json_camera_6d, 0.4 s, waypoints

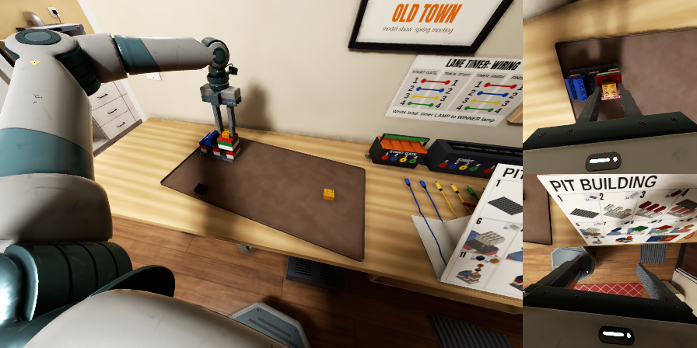R 543 114 231, 0 70 71, 92 28 -27, 128. L -137 -170 691, 0 70 71, 94 24 -24, 40. Base. Head 23 46. Camera 499, 0 -70 -72
{"right": {"position": [0.543, 0.114, 0.231], "rotation": [0.392, -0.657, 0.644, 0.920, 0.280, -0.273], "gripper": 0.128}, "left": {"position": [-0.137, -0.170, 0.691], "rotation": [0.336, -0.673, 0.659, 0.942, 0.239, -0.237], "gripper": 0.040}, "base": [0.000, 0.000, 0.000], "head": [0.403, 0.794]}

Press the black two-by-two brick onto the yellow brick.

{"right": {"position": [0.544, 0.114, 0.231], "rotation": [0.392, -0.656, 0.645, 0.920, 0.280, -0.274], "gripper": 0.128}, "left": {"position": [-0.163, -0.130, 0.637], "rotation": [0.344, -0.672, 0.656, 0.939, 0.245, -0.241], "gripper": 0.040}, "base": [0.000, 0.000, 0.000], "head": [0.402, 0.795]}
